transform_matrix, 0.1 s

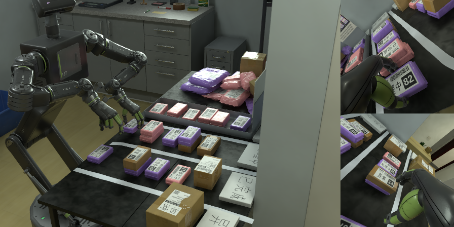R 432 -163 183, 7 1 -100, 100 1 7, 84, tips 15 -3 125, 23 97 126, 6 96 125, -10 40 66, -21 39 59. L 354 132 46, 7 1 -100, -100 -1 -7, 63, tips 15 -7 125, 24 -85 125, 6 -85 125, -10 -42 56, -22 -42 51. Base. Camera 1411 -1485 1073, -41 79 -45, 89 45 -2
right matrix: -0.013 0.998 0.066 0.432 1.000 0.013 0.006 -0.163 0.005 0.066 -0.998 0.183; gripper: 0.084; thumb: 0.015 -0.003 0.125; index: 0.023 0.097 0.126; middle: 0.006 0.096 0.125; ring: -0.010 0.040 0.066; little: -0.021 0.039 0.059
left matrix: 0.014 -0.997 0.071 0.354 -1.000 -0.013 0.010 0.132 -0.009 -0.071 -0.997 0.046; gripper: 0.063; thumb: 0.015 -0.007 0.125; index: 0.024 -0.085 0.125; middle: 0.006 -0.085 0.125; ring: -0.010 -0.042 0.056; little: -0.022 -0.042 0.051
base: 0.000 0.000 0.000

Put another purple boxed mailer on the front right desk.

right matrix: -0.013 0.998 0.065 0.432 1.000 0.013 0.005 -0.163 0.004 0.065 -0.998 0.182; thumb: 0.015 -0.003 0.124; index: 0.023 0.097 0.125; ring: -0.010 0.041 0.066
left matrix: 0.014 -0.997 0.071 0.355 -1.000 -0.013 0.009 0.132 -0.008 -0.071 -0.997 0.047; gripper: 0.048; thumb: 0.017 -0.043 0.118; index: 0.023 -0.066 0.123; middle: 0.006 -0.069 0.122; ring: -0.010 -0.042 0.057; little: -0.021 -0.041 0.051
